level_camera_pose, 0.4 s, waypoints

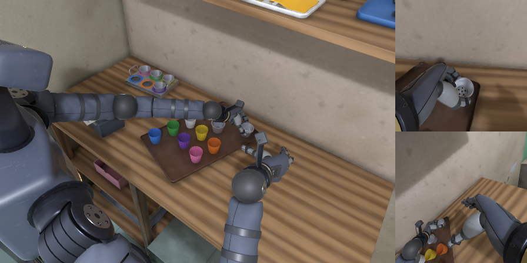R 207 596 517, -12 47 88, 99 14 6, 96, tips 15 -12 123, 21 106 124, 4 106 125, -13 107 122, -28 104 102. L 228 817 829, 59 79 -17, -27 0 -96, 34, tips 15 -12 125, 15 -79 126, 6 -43 72, -10 -40 64, -21 -39 58. Base. Camera 863, 2 71 70, 100 -3 0
R552649379488547588599514506096t500500500i500500500m500500500r500500500l500500500 L557704457559579483473500404034t500500500i500500500m500500500r500500500l500500500 B500500500

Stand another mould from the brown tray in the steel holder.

L550694462560579488480500402031t500497500i501503499m500500499l500500501
